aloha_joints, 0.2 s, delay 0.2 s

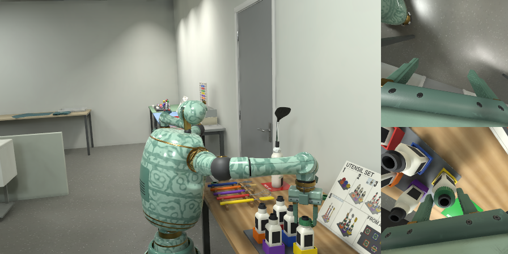R joints 67 108 -54 81 -115 111 -103, 315 -687 947, 1 0 -100, 69 -72 1, 53. L joints 108 34 75 94 40 128 5, 196 676 965, 0 0 -100, 0 100 0, 110. Torso joints 208. Base. Camera -457 -1651 1502, 34 93 -16, 94 -35 -5
[1.890, 0.594, 1.312, 1.643, 0.699, 2.232, 0.091, 1.00, 1.172, 1.881, -0.948, 1.408, -2.013, 1.938, -1.803, 0.49, 0.208, 0.000, 0.000, 0.000]

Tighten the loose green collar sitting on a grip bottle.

[1.888, 0.594, 1.313, 1.643, 0.700, 2.232, 0.092, 1.00, 1.166, 1.880, -0.946, 1.404, -2.010, 1.936, -2.142, 0.12, 0.208, 0.000, 0.000, 0.000]
